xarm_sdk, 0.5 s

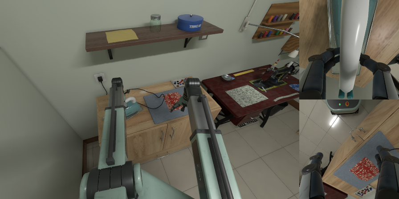R 555 58 212, 0 0 -100, 0 100 0, 126, tips 0 -75 146, 12 74 147, -12 74 147. L 506 507 96, 0 0 -100, -36 -93 0, 31, tips 0 24 145, 12 -23 146, -12 -24 146. Camera 32 36 856, 61 30 -73, 44 -90 0
right.set_servo_cartesian([554.8, 57.8, 211.6, -179.9, 0.0, -180.0])
right.set_gripper_position(850)
right.move_thumb(0.0, -74.9, 145.6)
right.move_index(11.5, 73.6, 146.7)
right.move_middle(-11.5, 73.6, 146.7)
left.set_servo_cartesian([505.5, 506.7, 96.3, -179.9, 0.0, -20.9])
left.set_gripper_position(207)
left.move_thumb(0.0, 24.3, 144.7)
left.move_index(11.5, -23.3, 145.9)
left.move_middle(-11.5, -23.7, 146.4)

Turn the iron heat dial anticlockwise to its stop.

right.set_servo_cartesian([554.8, 58.0, 211.6, -180.0, 0.0, -180.0])
left.set_servo_cartesian([505.0, 506.6, 95.9, -180.0, 0.0, 18.4])
left.set_gripper_position(226)
left.move_thumb(0.0, 26.5, 144.9)
left.move_index(11.5, -25.4, 146.0)
left.move_middle(-11.5, -25.7, 146.5)
